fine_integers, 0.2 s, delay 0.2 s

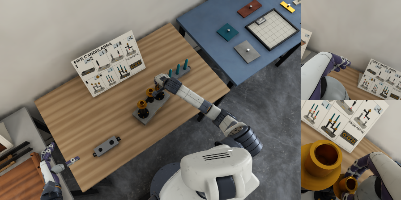R 575 -233 181, -1 0 -100, 99 -13 -1, 24, tips 13 26 124, 24 65 126, 6 65 124, -10 41 57, -22 41 52. L 458 341 531, 39 -76 -52, -89 -45 0, 96, tips 15 12 123, 21 -106 124, 4 -106 125, -13 -107 122, -28 -104 102. Base. Camera 147 131 1435, 29 -20 -93, -60 -80 -2
57459,-23333,18087,-23545,-20683,20,2408,1346,2621,12426,2423,6543,12562,612,6515,12401,-955,4095,5733,-2157,4134,5197,45826,34086,53147,20220,-12388,11288,9600,1502,1199,12308,2111,-10566,12424,397,-10620,12530,-1256,-10691,12154,-2815,-10437,10222,0,0,0

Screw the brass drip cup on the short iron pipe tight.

57509,-23029,18157,-26171,-17317,16,2766,1282,2334,12446,2415,6815,12571,614,6800,12463,-904,4113,5787,-2130,4126,5187,45891,34216,53099,20212,-12381,11290,9600,1501,1196,12309,2112,-10563,12425,397,-10616,12531,-1257,-10692,12153,-2815,-10436,10223,0,18,1
